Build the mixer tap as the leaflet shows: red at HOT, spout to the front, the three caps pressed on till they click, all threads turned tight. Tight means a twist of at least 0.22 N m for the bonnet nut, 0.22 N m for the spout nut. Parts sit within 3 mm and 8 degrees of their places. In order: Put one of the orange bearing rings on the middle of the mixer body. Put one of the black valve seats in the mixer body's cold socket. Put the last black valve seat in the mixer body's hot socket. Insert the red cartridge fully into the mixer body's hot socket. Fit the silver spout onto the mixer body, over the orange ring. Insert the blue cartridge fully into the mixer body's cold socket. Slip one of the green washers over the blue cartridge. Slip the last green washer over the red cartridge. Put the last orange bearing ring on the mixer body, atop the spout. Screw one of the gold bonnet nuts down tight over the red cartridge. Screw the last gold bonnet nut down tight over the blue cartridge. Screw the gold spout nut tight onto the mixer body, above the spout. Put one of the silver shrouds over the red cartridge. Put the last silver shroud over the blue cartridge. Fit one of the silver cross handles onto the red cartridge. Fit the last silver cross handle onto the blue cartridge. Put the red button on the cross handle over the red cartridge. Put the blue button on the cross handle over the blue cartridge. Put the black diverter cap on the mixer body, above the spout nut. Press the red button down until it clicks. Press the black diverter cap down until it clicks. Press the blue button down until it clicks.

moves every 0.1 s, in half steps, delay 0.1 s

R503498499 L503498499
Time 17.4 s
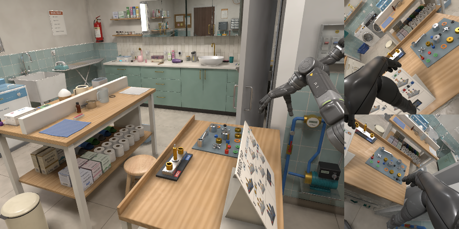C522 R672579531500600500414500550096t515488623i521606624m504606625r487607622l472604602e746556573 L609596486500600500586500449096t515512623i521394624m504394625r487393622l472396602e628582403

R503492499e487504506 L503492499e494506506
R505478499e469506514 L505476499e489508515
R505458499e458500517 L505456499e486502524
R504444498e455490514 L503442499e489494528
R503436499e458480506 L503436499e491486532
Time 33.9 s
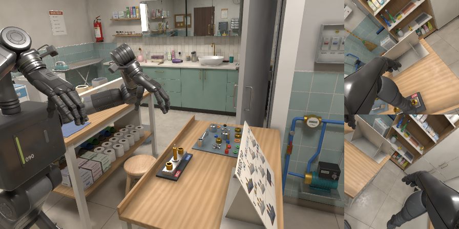C522 R423560402500600500594500466096t515488623i521606624m504606625r487607622l472604602e374550346 L478578457500600500406500534096t515512623i521394624m504394625r487393622l472396602e449580525

B500506490
B500505495
B499512492
B498525484
B497540474
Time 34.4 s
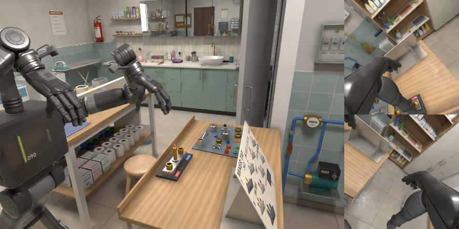C522 R422560403500600501592500462096t515488623i521606624m504606625r487607622l472604602e372550351 L479577456500600501408500538096t515512623i521394624m504394625r487393622l472396602e453580527

B497550468
B497555465
B497555464
B497549468
B498538474
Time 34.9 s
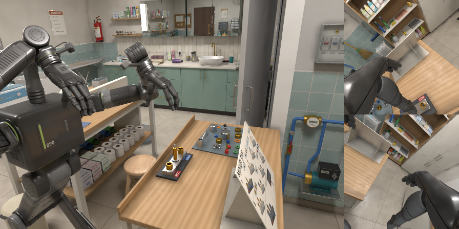C522 R426560423500600500588500452096t515488623i521606624m504606625r487607622l472604602e368550374 L487578469499600499412500548096t515512623i521394624m504394625r487393622l472396602e470580539

B499525483
B499511492
hold
hold
hold
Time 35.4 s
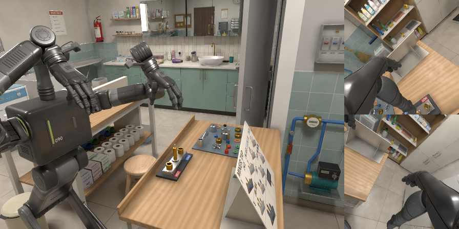C522 R425560424500600500586500449096t515488623i521606624m504606625r487607622l472604602e366551379 L488577468500600500414500551096t515512623i521394624m504394625r487393622l472396602e474580541

hold
hold
hold
hold
hold
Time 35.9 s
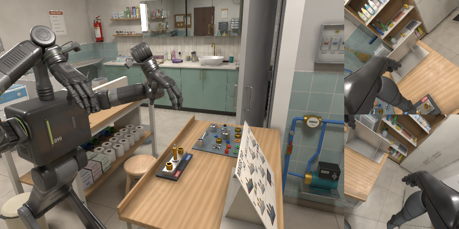C522 R426560425500600500586500449096t515488623i521606624m504606625r487607622l472604602e367550380 L489578470500600500414500551096t515512623i521394624m504394625r487393622l472396602e474580541

hold
B500502499
B500510495
B499521490
B499533485
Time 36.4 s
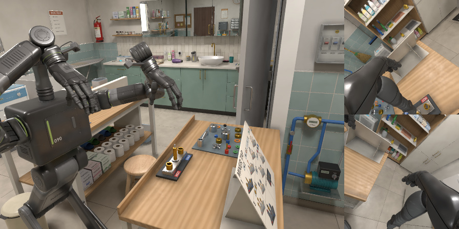C522 R426560426500600501585500448096t515488623i521606624m504606625r487607622l472604602e367550383 L489577469500600501415500552096t515512623i521394624m504394625r487393622l472396602e476580543

B498542481
B498550477
B498557473
B499561471
B499564470
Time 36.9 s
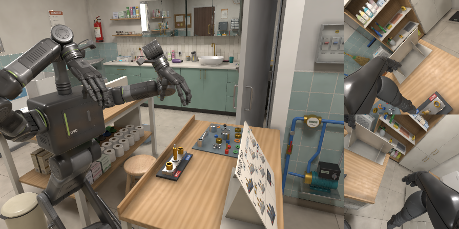C522 R435560447500600500580500440096t515488623i521606624m504606625r487607622l472604602e371550406 L502577484500600500420500560096t515512623i521394624m504394625r487393622l472396602e493580556

B499563471
B499561471
B499557473
B498551476
B498543480
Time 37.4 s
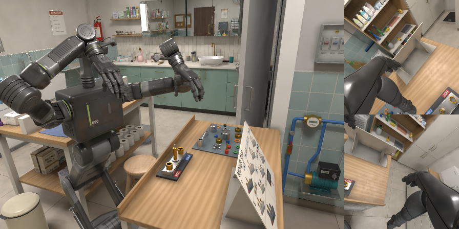C522 R446560466500600500574500433096t515488623i521606624m504606625r487607622l472604602e378550431 L517578497499600500426500567096t515512623i521394624m504394625r487393622l472396602e514580569

B499533484
B499523489
B500511495
hold
hold
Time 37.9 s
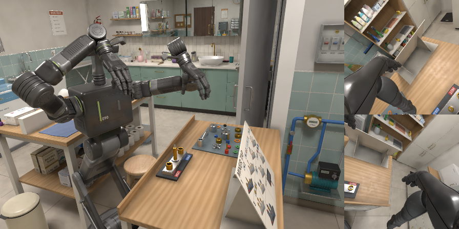C522 R448560470500600500572500431096t515488623i521606624m504606625r487607622l472604602e380551439 L520578499500600500428500569096t515512623i521394624m504394625r487393622l472396602e522580572

hold
hold
hold
hold
hold
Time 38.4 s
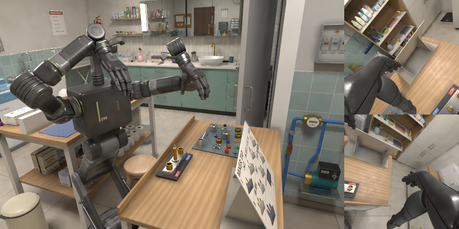C522 R448560471500600500572500431096t515488623i521606624m504606625r487607622l472604602e381550440 L520578499500600500428500569096t515512623i521394624m504394625r487393622l472396602e522580572

hold
hold
hold
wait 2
Li499500500m500510500r500504501
Li497500500m500534493r500524499l501512505
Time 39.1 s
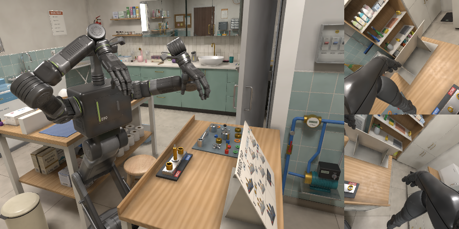C522 R448560470500600500572500431096t515488623i521606624m504606625r487607622l472604602e381550440 L520578499500600500428500569096t515512623i521394624m504396625r487394622l472396602e522580572

Li495500500m501555471r501558481l504543504
Li495500500m502549457r502559455l507563480
Lm502526462r503538450l506550456
Lr501511468l502522458
Lm500502493r501501489l500502477
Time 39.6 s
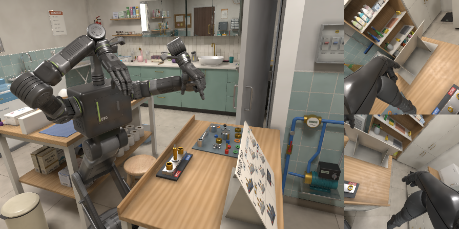C522 R448560470500600500572500431096t515488623i521606624m504606625r487607622l472604602e381550440 L520578499500600500428500569072t515512623i515395624m506456581r490460575l479463575e522580572

Lm500501495l500499492
Lm500500496r500499495l501499496
hold
hold
hold
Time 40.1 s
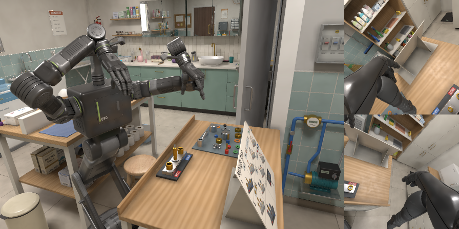C522 R448560470500600500572500431096t515488623i521606624m504606625r487607622l472604602e381550440 L520578499500600500428500569072t515512623i515395624m506456575r490460566l479461560e522580572

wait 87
Le499484513
Le498466529
Le496452544
Le492450542
Le491452541
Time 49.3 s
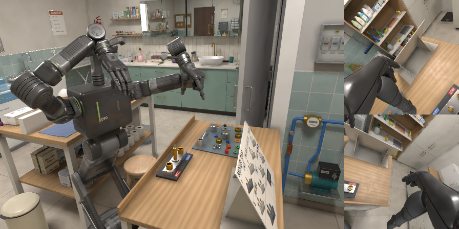C522 R448560470500600500572500431096t515488623i521606624m504606625r487607622l472604602e381550440 L520578499500600500428500569072t515512623i515395624m506456575r490460566l479461560e521572579

Le488454537
Le485450535
Le482448536
Le480452530
hold
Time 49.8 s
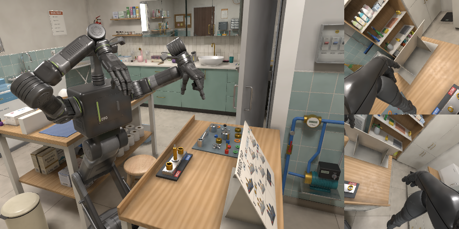C522 R448560471500600500572500431096t515488623i521606624m504606625r487607622l472604602e381550440 L520578499500600500428500569072t515512623i515395624m506456575r490460566l479461560e517561587

hold
hold
hold
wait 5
R486498488e477498496 L504508516t500498501i500508502
R472498472e451496493 L512520535500498500500t500493502i500513502
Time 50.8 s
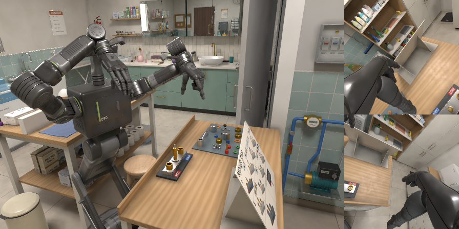C522 R448560470500600500572500431096t515488623i521606624m504606625r487607622l472604602e380550440 L520578499500600500428500569072t515512623i515395624m506456575r490460566l479461560e517560588

R457498455e423496490 L524538560500494500500t500488501i500516497
R451498449e412498493 L529550579500494500500t500487501i500512494
R445498443e407500498 L536560594500494500500i500511487
R447498444e409502501 L540562599500494500500t500495499i501509486
R447498444e414504506 L542564600500492500500t500499497i500503492
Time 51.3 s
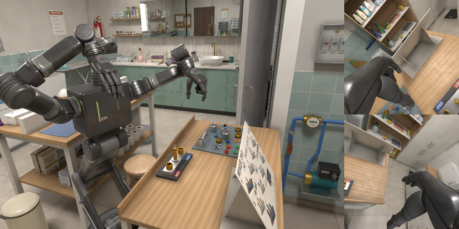C522 R437560458500600500572500431096t515488623i521606624m504606625r487607622l472604602e360550438 L528590518500600500425500566044t515496625i515420613m506456575r490460566l479461560e518570607

R448498442e425512503 L543564598500492500500t500495493i500502495
R447498440e439524498 L543566598502492501500t500490485i500501498
R447498440 L541562597500492500500t501486489i500503499m500500499
R449500441 L541566597503492499500t501482499i502513496m500500497r500500498l500499498
R449498441 L543564598501492498500t499503502i500500499m500501500r501500500l500499500
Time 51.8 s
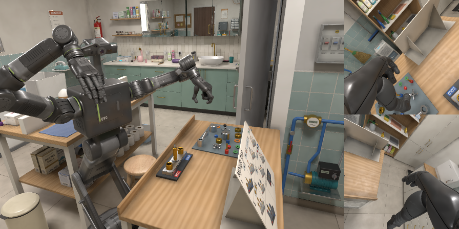C522 R426560446500600500572500431096t515488623i521606624m504606625r487607622l472604602e346555438 L537604539500600499421500561029t516484612i516423608m506456574r490460566l479461560e512584630

R449498441 L543566598500494500500t500502495i500498500m500500501r500500501l500500501
R446498441 L543564598500494500500t500505492i499493501r500500501
R447500440 L543564598500492500500
R449500441 L543564598501492498500t500501497
R456500447e468520503 L543564598500492500500e440536556
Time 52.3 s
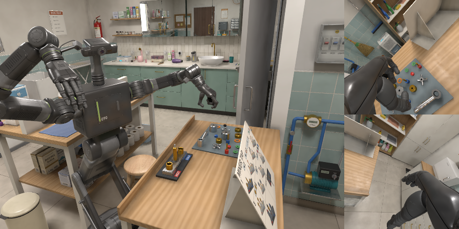C522 R413560430500600500572500431096t515488623i521606624m504606625r487607622l472604602e337563437 L548621564500600499417500556030t516484608i516422607m506456575r490460566l479461560e498595648

R466500460 L544564596500492500500
R482498476 L544564596500492500500
R494500490 L543566598502492501500
L544566596500492500500
R501500498 L546564597501492498500e459520523
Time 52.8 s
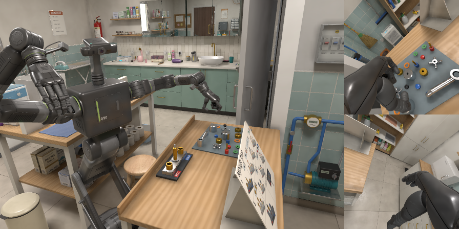C522 R408560425500600500572500431096t515488623i521606624m504606625r487607622l472604602e334565437 L558637588499600500414500551030t516484607i516422607m506456575r490460566l479461560e485601657

L544566596501492498500
L542562595501494498500
L541562593500494500500
L538558586500494500500
L532546569500494500500
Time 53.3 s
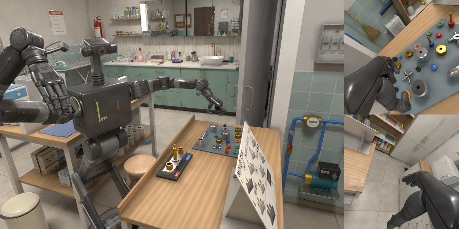C522 R408560425500600500572500431096t515488623i521606624m504606625r487607622l472604602e334565437 L568652610500600500411500546030t516484607i516422607m506456575r490460566l479461560e479603660

L523532548501494498500
L512514523
Le497506501
hold
hold
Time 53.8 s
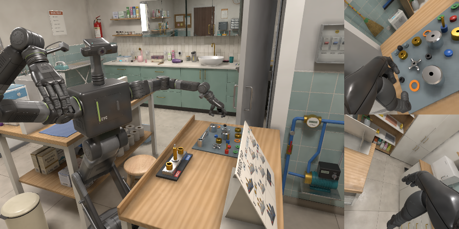C522 R408560425500600500572500431096t515488623i521606624m504606625r487607622l472604602e334565437 L571656617500600500410500544030t516484607i516422607m506456575r490460566l479461560e479604660

hold
hold
hold
R501500494 L501498494
hold
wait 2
